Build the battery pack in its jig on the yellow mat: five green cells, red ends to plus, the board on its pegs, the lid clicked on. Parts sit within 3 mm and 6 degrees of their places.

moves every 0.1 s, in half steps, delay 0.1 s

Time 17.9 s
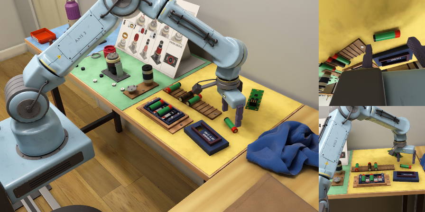C537 R541667462500600500530500405072e471581482

R502518496
R503526499
R503524499503500499497
R501520498
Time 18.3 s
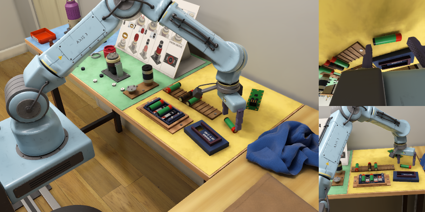C537 R542671461500600500531500405072e473582482

R500512496500500500500
R500506500
hold
hold
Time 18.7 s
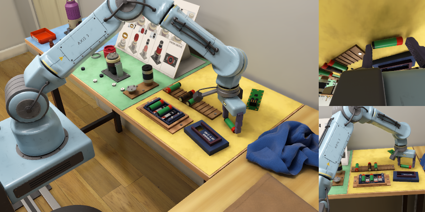C537 R542673461500600501530501405069e474584482

R500500500500500500482
hold
R500502500
hold
hold
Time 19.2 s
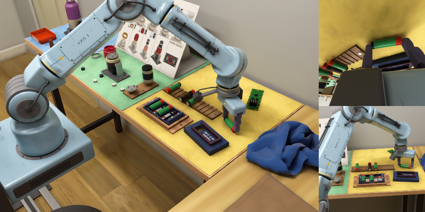C537 R542673461500600501531500405061e474584482

hold
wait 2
R499488502
R499474502500502500500
R492454503500506500500
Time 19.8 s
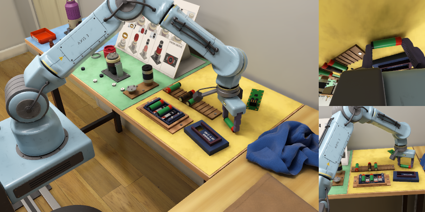C537 R542672461500600501530501405060e473582482

R481444509500514500500
R461452518500528500500
R445474525500540500500
R433490531500548500500e450470547
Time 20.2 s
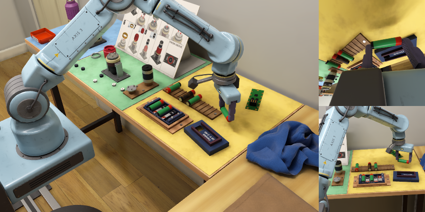C537 R536662464500600501515501401060e465574486

R425496534500554500500e447472553
R422500537501556503500e446474552
R422500537501556503500
R422502537500556500500
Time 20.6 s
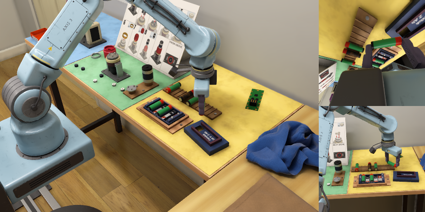C537 R519661471500600501475501403060e452568497

R420504536500556500500
R423508535499556502500
R430514532499550502500
R444520527500540500500
